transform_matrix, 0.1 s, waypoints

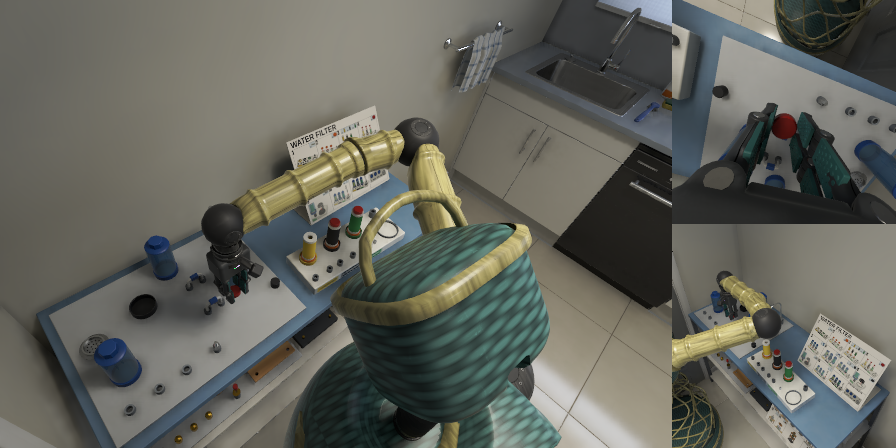R 521 112 176, 0 1 -100, -34 94 1, 29. Camera -1 203 986, 56 -39 -73, -46 -88 11
matrix: -0.941 -0.339 -0.002 0.521 -0.339 0.941 0.006 0.112 0.000 0.006 -1.000 0.176; gripper: 0.029

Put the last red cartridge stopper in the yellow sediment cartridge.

matrix: -0.941 -0.340 -0.004 0.558 -0.340 0.941 0.002 0.022 0.003 0.003 -1.000 0.189; gripper: 0.015
